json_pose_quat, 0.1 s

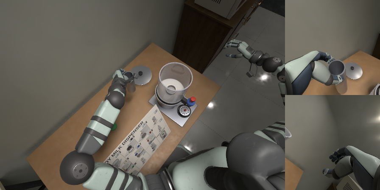R 519 -396 408, 64 33 -70, 66 23 71, 32, tips 12 16 104, 18 62 105, 4 61 105, -10 62 102. L 583 137 381, 22 -55 -81, -93 -36 -1, 45, tips 13 -10 105, 20 -68 105, 5 -67 105, -8 -35 47. Base. Camera 183 192 1030, 39 -12 -91, -36 -93 -3
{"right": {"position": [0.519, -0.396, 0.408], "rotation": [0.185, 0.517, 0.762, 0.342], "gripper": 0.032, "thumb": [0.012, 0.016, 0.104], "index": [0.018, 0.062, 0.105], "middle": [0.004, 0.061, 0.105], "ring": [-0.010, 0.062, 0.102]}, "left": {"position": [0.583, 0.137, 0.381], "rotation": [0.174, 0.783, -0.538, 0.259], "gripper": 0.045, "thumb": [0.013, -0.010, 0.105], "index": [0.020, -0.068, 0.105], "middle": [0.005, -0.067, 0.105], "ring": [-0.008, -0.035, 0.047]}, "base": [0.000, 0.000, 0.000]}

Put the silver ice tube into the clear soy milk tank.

{"right": {"gripper": 0.033}, "left": {"position": [0.577, 0.117, 0.432], "rotation": [0.177, 0.777, -0.548, 0.255], "gripper": 0.030, "thumb": [0.015, -0.033, 0.100], "index": [0.019, -0.056, 0.104], "middle": [0.005, -0.055, 0.102], "ring": [-0.008, -0.036, 0.047]}}
